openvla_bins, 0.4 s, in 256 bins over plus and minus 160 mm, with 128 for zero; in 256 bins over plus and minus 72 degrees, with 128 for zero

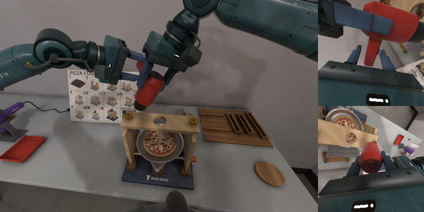R -21 -58 343, -47 65 59, -80 -4 -59, 57. L -46 -111 381, 80 3 61, -47 66 59, 55. Base. Camera 1298, 0 -79 -61

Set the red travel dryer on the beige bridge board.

128 128 128 128 128 128 110 107 127 111 128 128 128 127 128 128 128
